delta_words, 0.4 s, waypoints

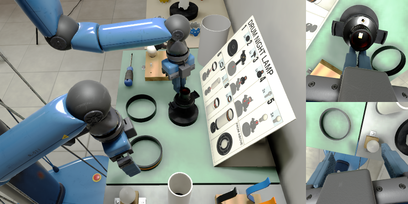R -90 551 283, 16 98 7, 37 0 -93, 94. L 59 639 568, 6 99 -9, -87 0 -50, 8. Base. Camera 1554, -4 78 62, 100 5 0

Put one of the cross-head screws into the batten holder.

R right 0 L down 5 close 7
